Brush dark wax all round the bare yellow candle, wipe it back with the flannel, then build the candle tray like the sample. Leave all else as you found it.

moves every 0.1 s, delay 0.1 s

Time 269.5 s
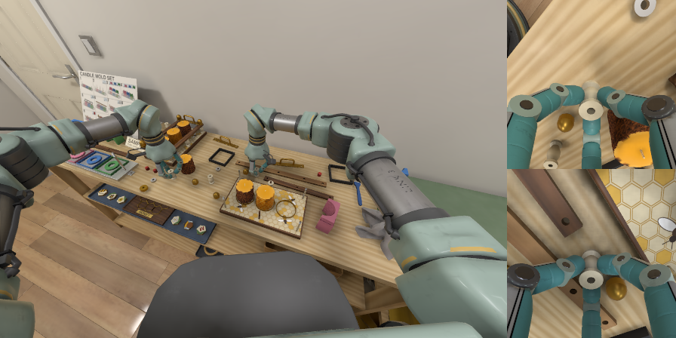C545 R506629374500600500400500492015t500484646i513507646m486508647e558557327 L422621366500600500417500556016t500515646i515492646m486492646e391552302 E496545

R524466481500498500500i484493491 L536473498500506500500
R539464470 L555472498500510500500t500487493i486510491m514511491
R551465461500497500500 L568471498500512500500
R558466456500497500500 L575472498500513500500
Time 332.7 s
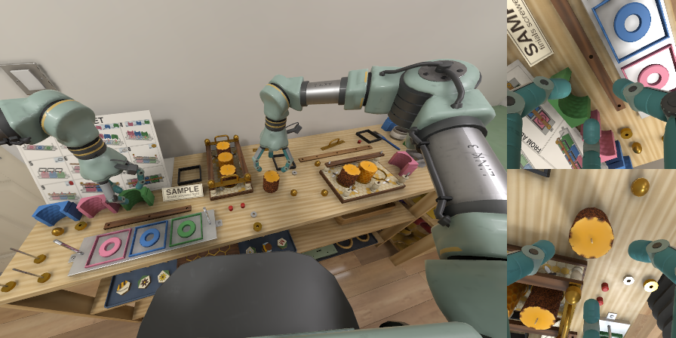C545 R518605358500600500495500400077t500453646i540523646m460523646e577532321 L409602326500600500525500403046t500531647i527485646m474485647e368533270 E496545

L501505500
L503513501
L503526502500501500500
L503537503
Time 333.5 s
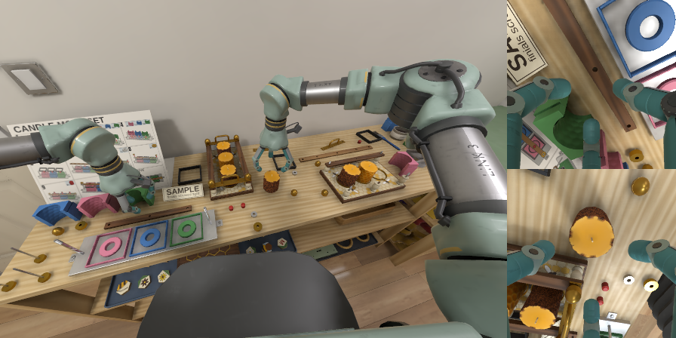C545 R518605358500600500495500400077t500453646i540523646m460523646e578532321 L410620328500600500525500403046t500531647i527485646m474485647e369541275 E496545

L502514499
hold
L501501499
L501499499
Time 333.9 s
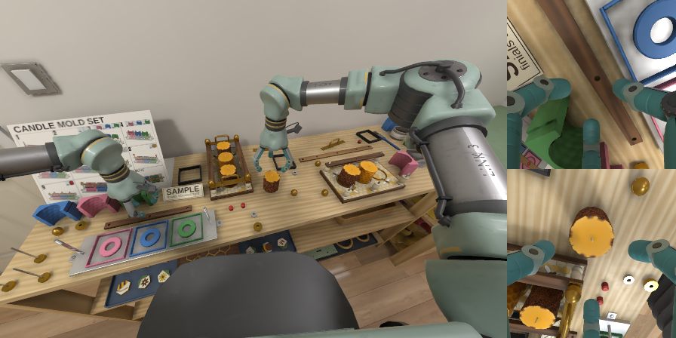C545 R518605358500600500495500400077t500453646i540523646m460523646e578532321 L411624328500600500525500403046t500531647i527485646m474485647e369543276 E496545

hold
hold
R503509500 L501507500500501500500
R505519501500501500500 L500515501
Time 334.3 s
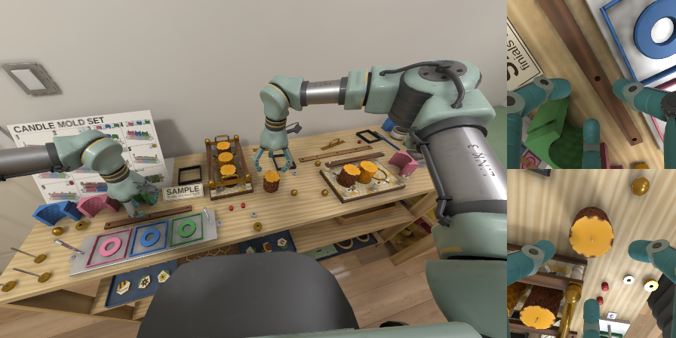C545 R518605358500600500495500400077t500453646i540523646m460523646e578532321 L411624329500600500525500403046t500531647i527485646m474485647e369543276 E496545

R508533502 L500525501
R508540503 L500529501
R506539502500501501500 L500526500
R504532500 L501519499
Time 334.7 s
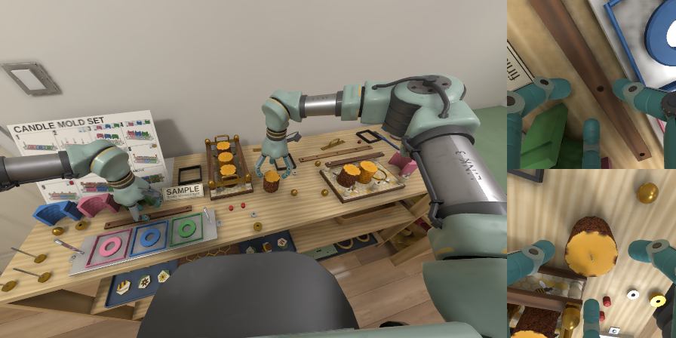C545 R520616359500600500494500400077t500453646i540523646m460523646e578537323 L410633329500600500524500403046t500531647i527485646m474485647e369546278 E496545

R502520499 L501510499
hold
Lm499499500
hold
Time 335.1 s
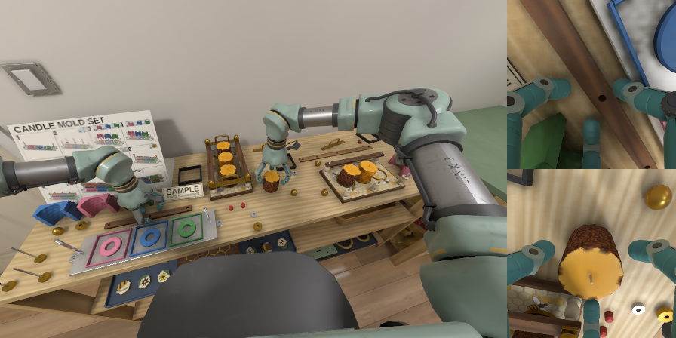C545 R521623359500600500494500400077t500453646i540523646m460523646e579543324 L410636330500600500524500403046t500531647i527485646m474485647e369549279 E496545

hold
hold
Lt500495500i497501501m503502501
hold
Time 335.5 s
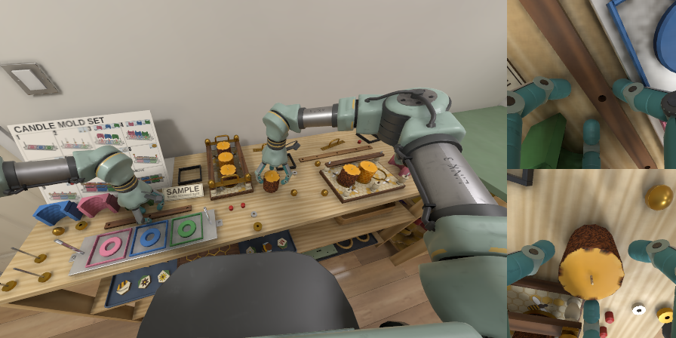C545 R520623359500600500494500400077t500453646i540523646m460523646e578543324 L410636330500600500524500403046t500531647i527485646m474485646e369549279 E496545

Lt500494500i496502500m504502500
Lt500494500i495502500m506502500
Lt500495500i495502500m506502500
Lt500494500i495502500m505502500
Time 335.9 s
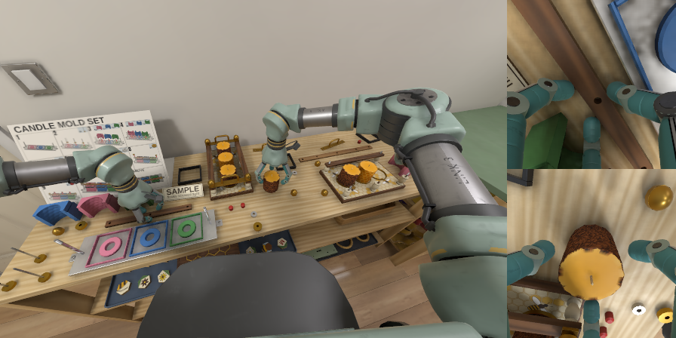C545 R520623359499600500494500400077t500453646i540523646m460523646e578543324 L410636330500600500524500403035t500524647i523487647m478487647e369549279 E496545

Lt500497500i495503500m505503500
Lt500499500i495503500m501501500
Lt500500499i495504499
Li495504499
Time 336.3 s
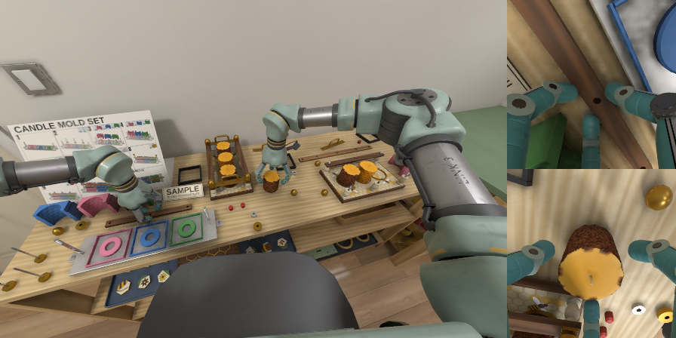C545 R520623359499600500494500400077t500453646i540523646m460523646e578543324 L410636330500600500524500403031t500523647i520488647m479488647e369549279 E496545

Li495504499
Li495503500
Lt500497499i497502499m503501499
Lt500492497i492505496m510505496
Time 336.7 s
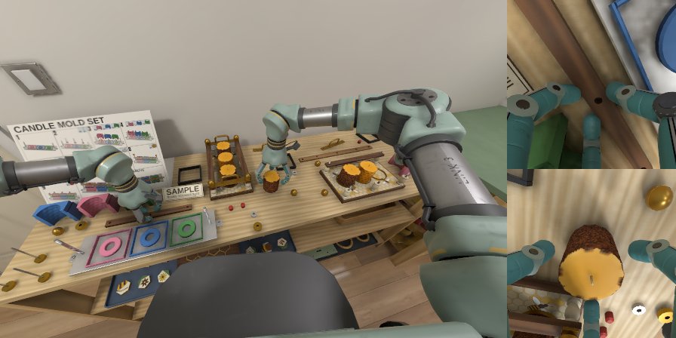C545 R520623359499600500494500400077t500453646i540523646m460523646e578543324 L410636330500600501524501403029t500525647i517490647m480488647e369549279 E496545

Lt500487495i486509493m515509493
Lt500485494i486510491m514510492
L499501499500500500500t500486495i490510493m508509495
Li492509495m507508496
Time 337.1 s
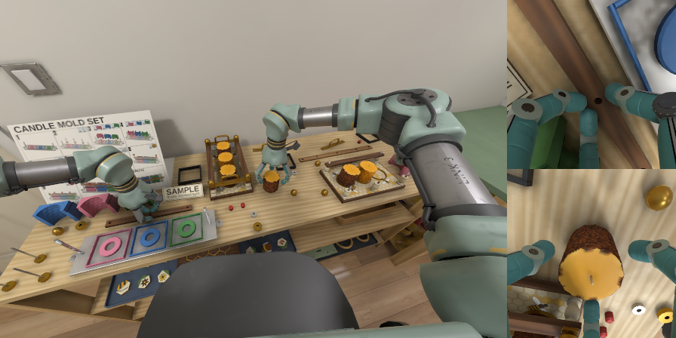C545 R520623359499600500494500400077t500453646i540523646m460523646e578543324 L410636330500600500524500403016t500523646i507491642m491491642e369549279 E496545

Li495508496
Lt500486494m505507496
hold
hold
